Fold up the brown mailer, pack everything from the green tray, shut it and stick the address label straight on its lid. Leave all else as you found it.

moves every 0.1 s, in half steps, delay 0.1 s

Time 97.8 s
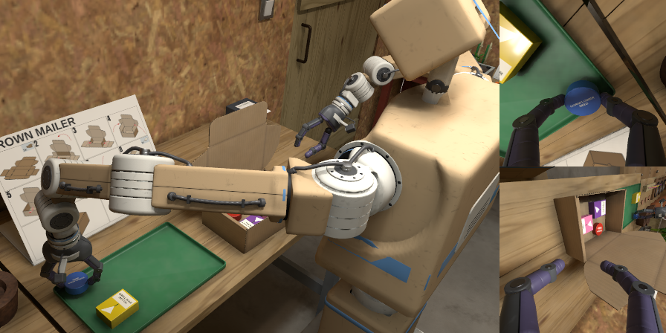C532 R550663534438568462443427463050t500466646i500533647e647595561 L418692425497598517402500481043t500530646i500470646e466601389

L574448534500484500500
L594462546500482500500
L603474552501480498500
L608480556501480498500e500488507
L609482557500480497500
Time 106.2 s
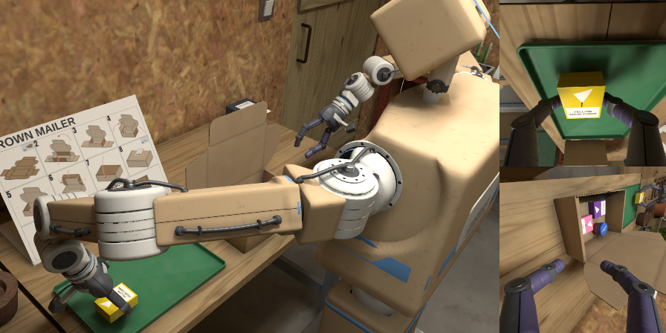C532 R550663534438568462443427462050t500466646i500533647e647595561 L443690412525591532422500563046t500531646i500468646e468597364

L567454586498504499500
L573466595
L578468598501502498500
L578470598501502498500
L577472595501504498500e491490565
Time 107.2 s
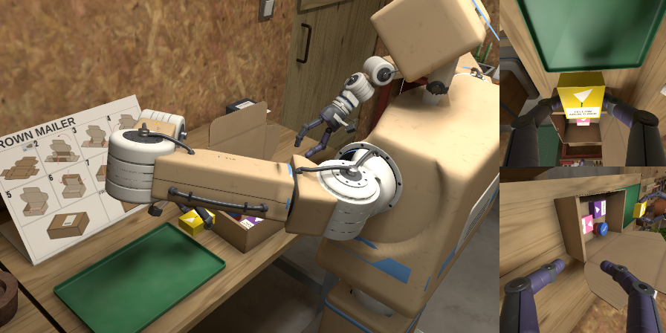C532 R550663534438568462443427463050t500466646i500533647e647595561 L482673463526592530425500566046t500531646i500468647e466591389

L589496586
L589494589502502501500
L589494589
L589496589503502500500e555500599
L587500588
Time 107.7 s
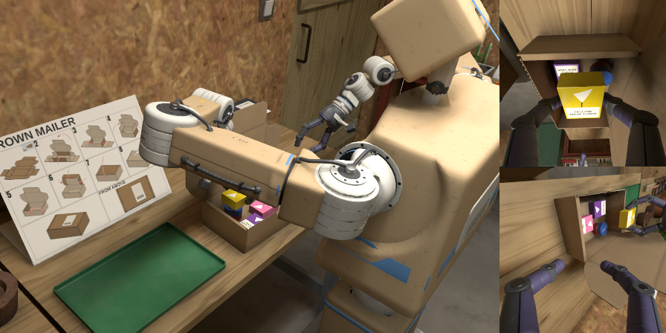C532 R550663535438568462443427463050t500466646i500533647e647595561 L506673488527592529427500568046t500531646i500468647e474593417

L579510579
L554552555
L525586527502500501500
L507574507
L498544499
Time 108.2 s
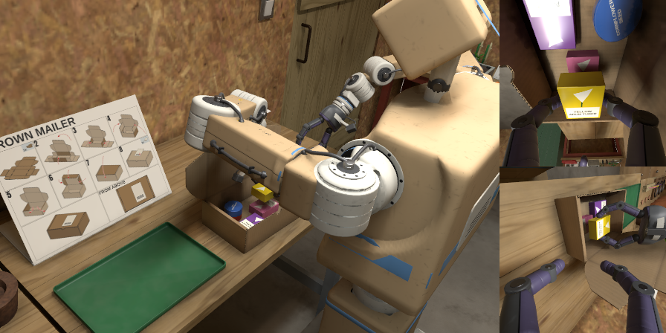C532 R550663535438568462443427463050t500466646i500533647e646595561 L524684507528592529428501569046t500531646i500468647e489600437

L498520496
hold
hold
hold
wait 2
L499498494
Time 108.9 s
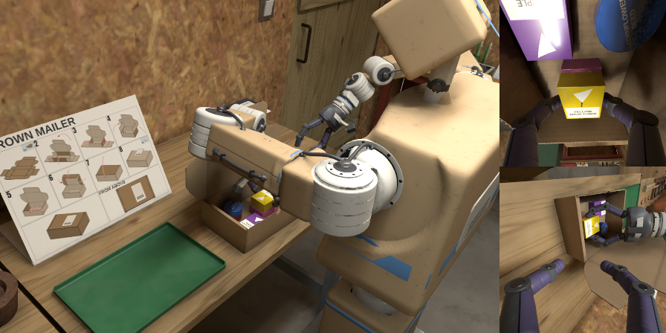C532 R550663535438568462443427463050t500466646i500533647e646595561 L524690507528591530427500569046t500531646i500468647e490604437

L497498493
hold
hold
hold
R488470504477514494500t500511501i500488500 L500494497t500495499i500508499
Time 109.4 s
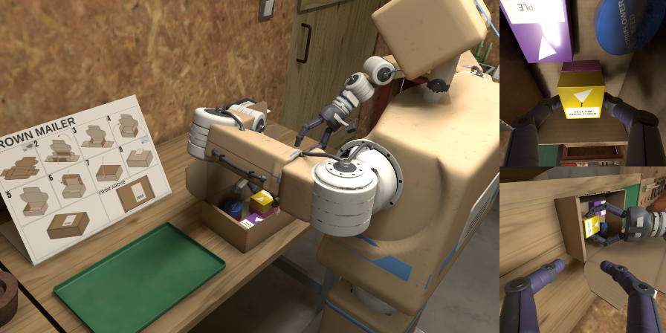C532 R550663535438568462443427463050t500466646i500533647e646595561 L523690507528591530427500569046t500531646i500468647e490604437

R476442513455530488500 L500492497t500499500i500501500
R472434515450536487500t500512500i500487500 L500492497t500502500i500498500
R472434512449536489500t500505498i500493498 L501490496t500504500i500496500
R472432512448538488500t500515495i500479492 L502478497t500510500i500491500
R474434513448536488500t500504499i500494498 L499460494
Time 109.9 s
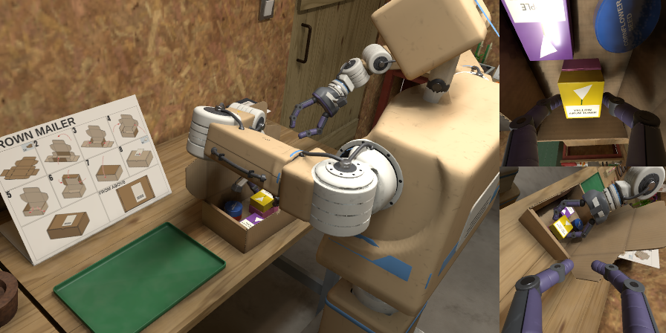C532 R543648538433558454431429511022t500480645i500519646e646594561 L523688507528591530427500569053t500535646i500465647e489604437

R472434512448536488500t500511497i500484494 L490428486t500506500i500495500
R469436510449536489500t500498501i500502502 L479408471501500498500
R461444500448538488500t500496503i500508504 L452434440510500490500
R450456487448538488500e477500506 L426472410518502481500e407506371
R439474472449536486500t500496502 L417494396522502476500
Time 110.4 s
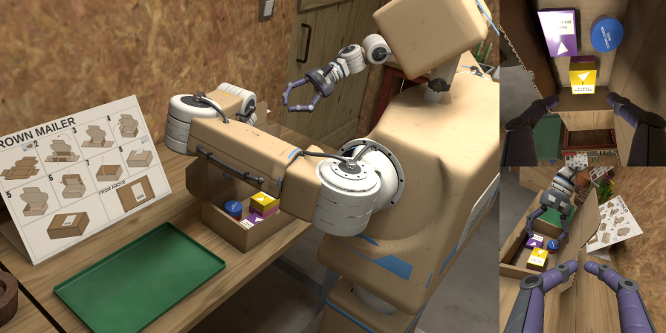C532 R534632541423544454437457565011t500485645i500512645e645594561 L516672498532588535427499569067t500542646i500459647e480595427

R439490462452534488500t500499500 L418500397522500476500
R439498450470524494500 L427520405522500476500
R447498443494506501500 L444538427520502478500
R463500455524490514500 L467538457515502486500
R482504470546480525500 L490530483506500495500
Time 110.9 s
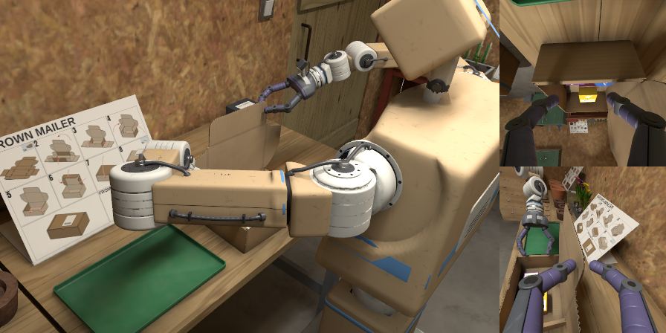C532 R517630529417538458448479583018t500483646i500517647e633596563 L497677475548572551428500569067t500542646i500459647e466604388

R499504487546480522500e488492504 L501516498
R508502496535484517500
R507500497531486515500 L502508497
R505500496531486515500
R509502494533486516500 Lt500499500
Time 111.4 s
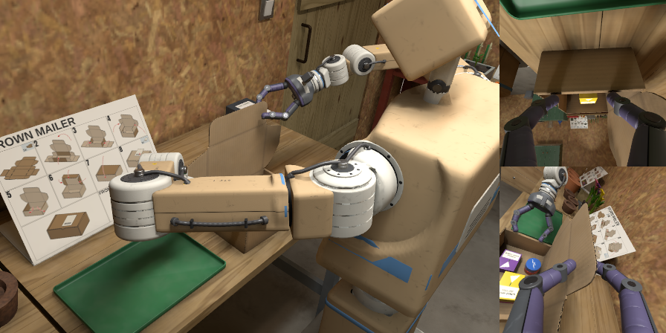C532 R517631526417538459444441559018t500483646i500517647e630595563 L497679474550570552428500569067t500542646i500459646e467607385

R513502492535484517500 Li500501501
R514500490535484517500
R514502490538484519500
R518506488546480522500
R520510485553476525500e510496502
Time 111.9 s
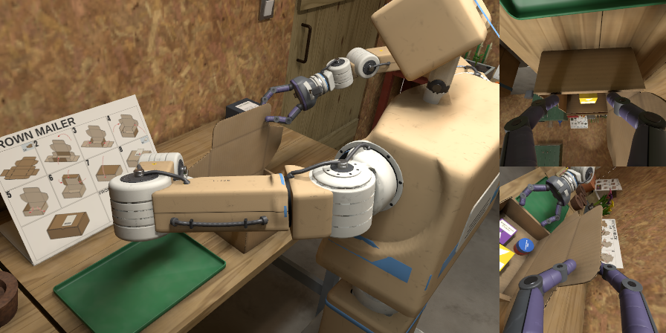C532 R520632524417537459450417526018t500483646i500517647e633595563 L497679474550570552428500569067t500542646i500459646e467607385

R523512482557474527500
R521514483558474526500
R518520488558474526500
R515524489557474527500i500495498
R511528491558474526500i500492498
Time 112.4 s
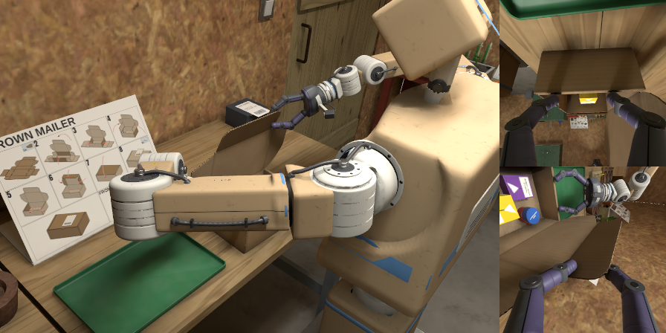C532 R525636521417537459475408468023t500484646i500523648e637596563 L497679474550570552428500569066t500542646i500459646e467607386

R509530494559474527500t500501500i500490497e497504500
R505532496558474526500t500505498i500484495
R501532498559474527500t500509496i500478492
R500532500559476527500t500510496i500475491 Lt500498500
R499532502559476527500i500475491
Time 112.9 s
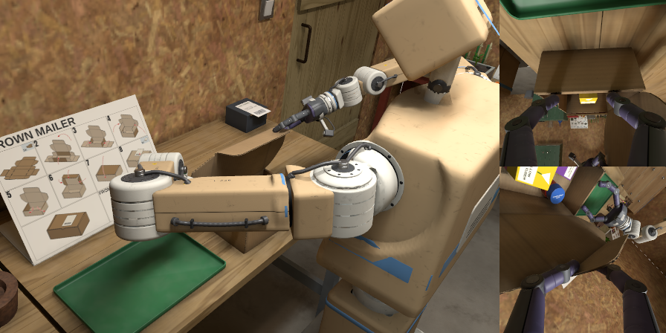C532 R527644519417537458511437423017t500489643i500522647e637598563 L497679474550570552428500569066t500542646i500459647e467607386

R494528505559474527500i500478492
R494524505551478521500t500504499i500484494
R500506500509498501500t500501500i500491497
R507488493465516480500t500499500i500496499e504490501 L502504497
R507480493443524473500t500499500i500499500e503490500 L498480496t500498499
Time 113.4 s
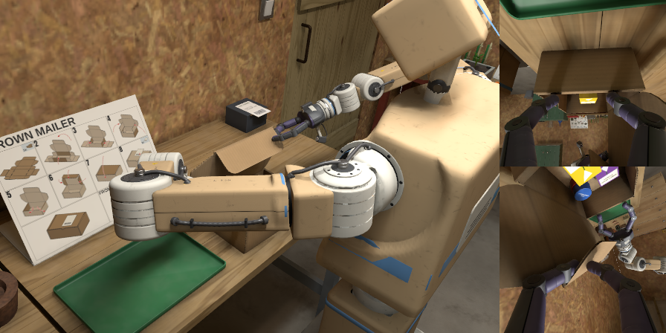C532 R526648520417537459528464411008t500488645i500513645e635600563 L497679474550570552428500569066t500542646i500459647e467607386

R503476495437528471500t500499500i500501500e503494500 L495454494
R503478495437528468500t500499501i500502501e504492501 L493434495t500500499
R505480493439528469500t500498501i500503501e500492500 L495432494t500502501
R503480495437528471500t500496501i500504502 L493432495
R502484497443526473500 L493438495
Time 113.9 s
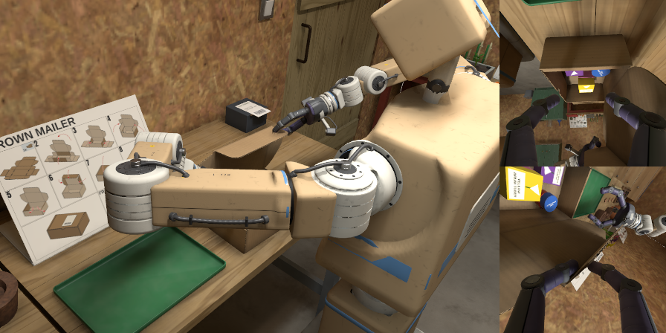C532 R527642519417537459490418444013t500486645i500515645e637598563 L495665473549570552427500569065t500541646i500460647e466601382

R502490497467514484500 L498462496i500499499
hold
R501498498498500499500
R501498498500500500500
Rt500497500i500502500 L501496498t500502499i500498500
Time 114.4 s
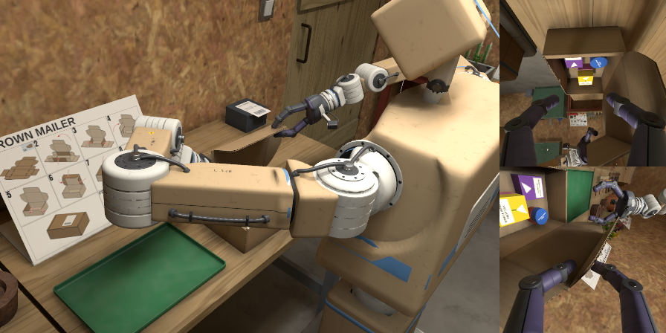C532 R527641519417538459477410464018t500483646i500518647e638598563 L494659473549570552428500569066t500542646i500459646e466597381

R509506509511494488500t500485500i500515499 L493482500487484494500t500509499i500491500
R517516524526486469500t500474500i500528499 L480464501471464485500t500509500
R522514532536482459500t500471500i500536498 L476452500463452479500
R520504534540482457500t500480500i500532497 L477450498462450478500i500497500
R515490528540482457500i500514499 L482450497460450480500
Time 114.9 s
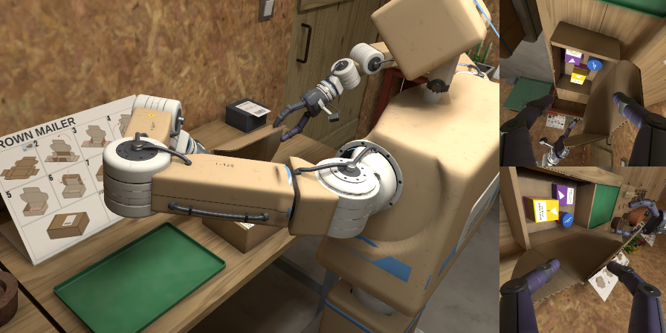C532 R531645524432562461464425444076t500455646i500547646e634590563 L489651473544575549413522544084t500551646i500451646e466593382

R510478521538482456500i500499501e415402472 L486448500460450480500
R506472516538484456500e405402458 L488448504462450478500
R502470514540482457500i500493501 L490450508462450478500
R493476510532466469500i500494501 L492460519460448480500
R481488509516446484500 L489474529460448480500e523456572
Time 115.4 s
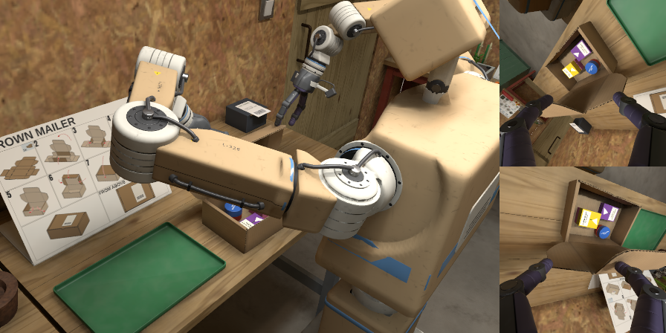C532 R533640531467592480456466417087t500449646i500552646e614567554 L485638474539583540413547487085t500551646i500450646e468583390

R474496509506436492500i500497500 L491488538460450480500e532452581
R474498509503434495500 L490498542462452481500e538462585
R482498505501454498500 L487496547475466487500e543472586
L485488553e549480588
R502498497502496501500 L490492542e539494566
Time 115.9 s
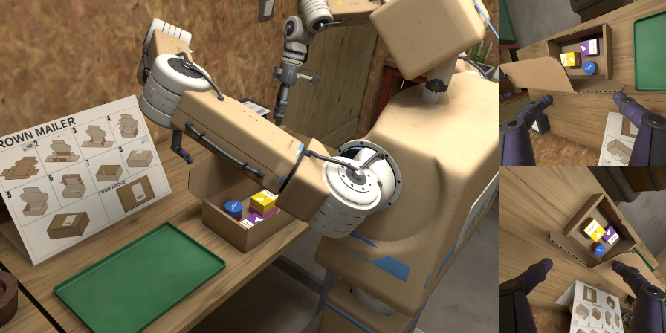C532 R527639533485595472500471404084t500449646i500549646e596562544 L480636485540587529436549441085t500551646i500450646e476572411

Ri500501500 L495506521502500501500
R506510495507498500500 L499520504500496500500
R508528489513496499500 L504530498500490497500
R506538485516502499500 L505532496498488496500
R500536486514514498500 L505530496498488496500
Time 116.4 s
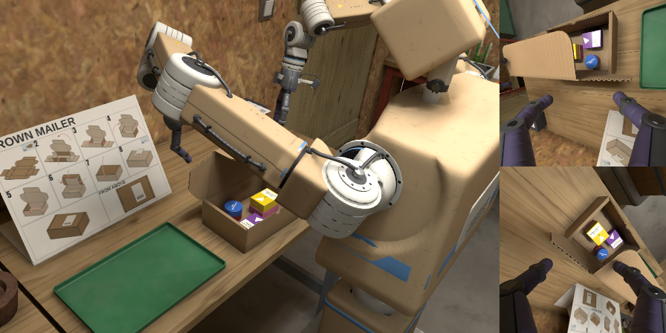C532 R529644532486596477502477403085t500449646i500551646e595562543 L479641490540587530439549438085t500551646i500450646e479574419

R501532488499528494500 L507530493497480493500
R506528487477540491500i500499501 L509534487496470488500
R509526487462542495500 L510536485498464486500
R509524487454540502500 L514536488498462486500
R508522481455540505500i500496501 L519532491499458484500
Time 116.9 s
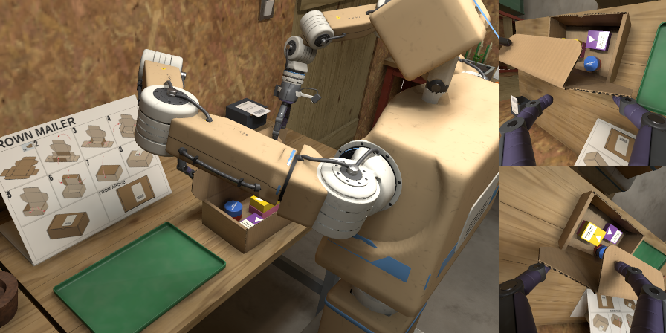C532 R529652528483592466473462412088t500449646i500554646e596570548 L481650489539584537462552424084t500551646i500450646e472585411

R503518475462538505500t500502500 L525526496499458484500
R493512468473534503500t500507500i500489501e528542522 L535520502491466491500
R483508461488530499500 L544514514480482498500
R480508455498520496500t500507500i500492500 L550514523478498504500
R479510449503508500500t500506500i500493500 L556516525481510509500t500499500
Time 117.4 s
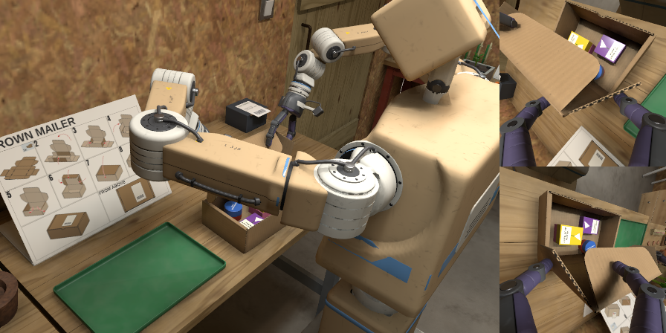C532 R528655520468582453450443435082t500450646i500548647e606582557 L489657490534586539488545411085t500552646i500450646e470593407

R496520451511494508500t500506500i500493500 L553518508498518510500e513494534
R518532454518484513500t500506500i500493500 L544522482519520508500
R525544457524478514500t500506500i500496500 L539528469531522505500t500496500
R523552460527476514500t500506500i500499500 L534534465534526504500t500493500
R520554468526476508500t500505501i500500501 L529536472529530503500t500492501
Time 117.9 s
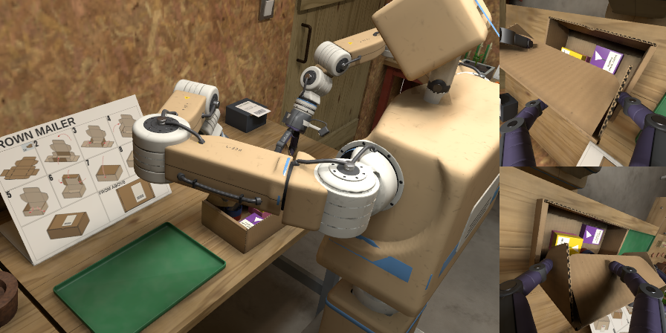C532 R531664509466586462464451421078t500450645i500545646e603584557 L500664488533585541469551419090t500557645i500450646e470596408

R517552475523478502500t500505501i500501501 L525538478523530502500t500490501
R516544484528482495500t500504501i500501501 L517532483509532511500t500490501
R516532494535488492500i500501500 L513522485491532523500t500489501
R514522500536490494500e439474458 L511516488482528529500
R513522502533494494500e440480456 L514520490483526527500t500496501
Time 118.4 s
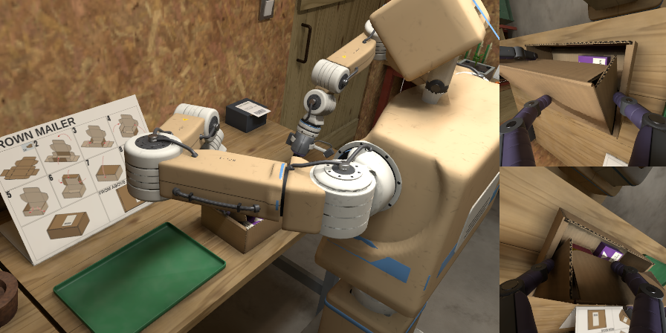C532 R536675506473595482478476405081t500452646i500549647e593585552 L504672483533587537443550435086t500549646i500447646e469601403

R506516499522498496500t500502500i500498500 L512516494489518519500t500499500i500508501
R503508500t500498500i500499500 Lt500499500i500513501
Rt500497500
hold
R502502501497500500500
R509500501493482503500 L505510496495504507500t500501501i500510501
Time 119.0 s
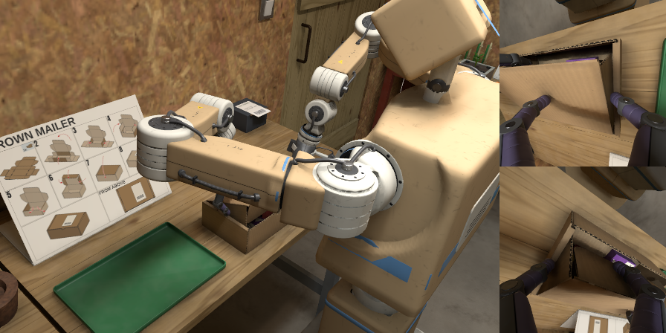C532 R537678506475597496480491402082t500452646i500551647e584581544 L505674482527592529433540438083t500546646i500447646e471597411

R520498502488460506500t500496501i500500499 L508510496491506513500t500503501i500506501
R531488495489464509500t500496501i500501500 L508512496482508522500t500507500i500502501
R535478481492484504500t500496500 L509514494475510532500i500501501
R543458481 L506510495474510538500t500506499e559458587
R552440492 L505508493475508539500t500503500e575446589
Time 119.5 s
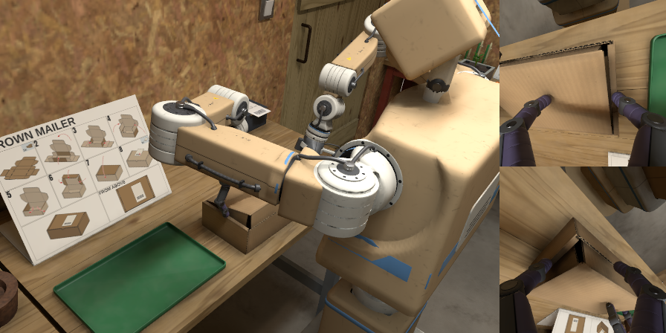C532 R543676504473595485503485401088t500448646i500552646e592581550 L506676481514597518425522437087t500551646i500447647e476593421

R541456536512492504500 L503508492478506536500t500501500e572460575
R516488585529482511500 L502506494482504529500
R501506610539476515500 L500484497489504516500i500503500
R499510616543474515500e547510520 L497456498
R500510615543474515500e553516522 L480454498506518502500i500501500
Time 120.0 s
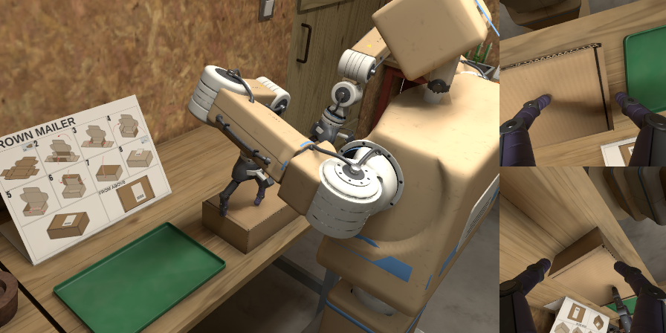C532 R550669520467594497515503401090t500446646i500552647e605576555 L506677480489599500421491440090t500553646i500447647e491584438

R501510613543474515500e559528524 L453476497514540500500
R500512615543474515500e580554529 L435492499518552498500
R501514618542474517500 L431498501520556499500
R501514618542476517500 L434496500520556499500
R504512620543476518500e597570507 L432494499521556498500
